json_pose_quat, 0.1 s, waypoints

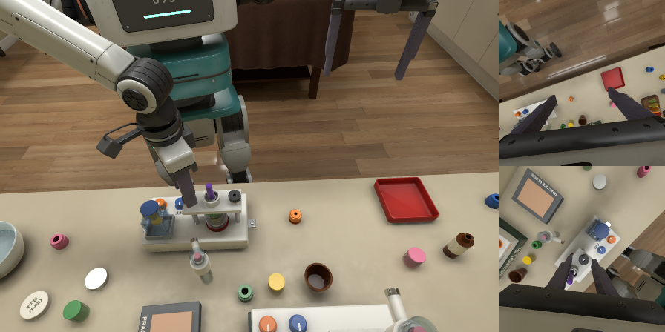R 451 -41 189, 0 0 -100, -94 -33 0, 47. L 379 361 362, 0 0 -100, 40 92 0, 128. Base. Camera 819 29 663, -64 13 -76, 24 97 -4
{"right": {"position": [0.451, -0.041, 0.189], "rotation": [0.001, 0.817, -0.577, -0.001], "gripper": 0.047}, "left": {"position": [0.379, 0.361, 0.362], "rotation": [0.001, 0.202, 0.979, 0.000], "gripper": 0.128}, "base": [0.000, 0.000, 0.000]}

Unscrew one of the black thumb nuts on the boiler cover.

{"right": {"position": [0.445, -0.041, 0.162], "rotation": [0.001, 0.776, -0.631, 0.001]}, "left": {"position": [0.379, 0.360, 0.360], "rotation": [0.002, 0.200, 0.980, -0.005]}}
